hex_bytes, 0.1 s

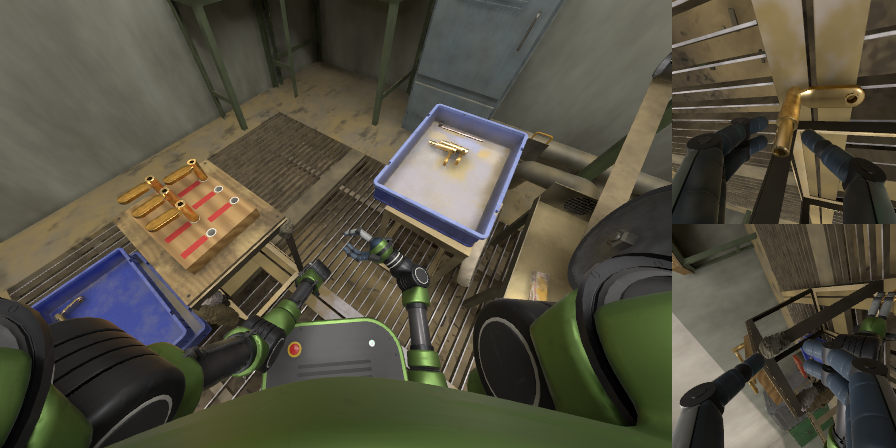R 42 677 352, -83 32 46, 9 89 -44, 40, tips 0 -29 146, 12 28 146, -12 28 146. L -137 1035 346, -6 91 41, -80 20 -57, 35, tips 0 27 146, 12 -25 147, -12 -25 147. Base. Head -4 58. Camera 1139, 0 85 53, 100 0 0

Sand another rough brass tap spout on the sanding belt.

800800800800800800ADE800800800800800800800800800800800800800800800CDF8007EA800800818800800818800800800800800800
